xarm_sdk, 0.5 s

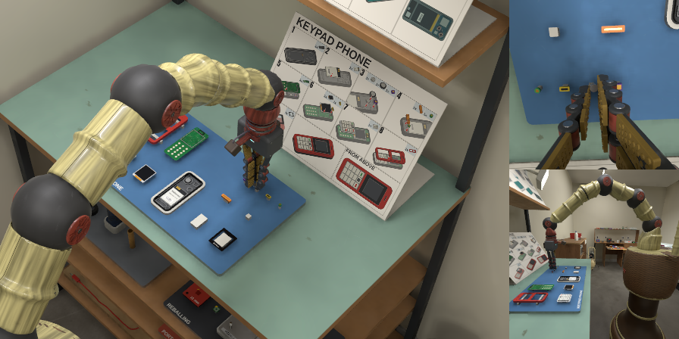R 740 124 46, 0 0 -100, -2 100 0, 9. Camera -156 -689 1502, 48 44 -76, 70 -71 3
arm.set_servo_cartesian([739.6, 124.1, 46.2, 179.7, -0.2, -178.6])
arm.set_gripper_position(56)

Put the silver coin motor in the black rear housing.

arm.set_servo_cartesian([668.8, 192.2, 61.9, 179.7, -0.2, -178.6])
arm.set_gripper_position(44)
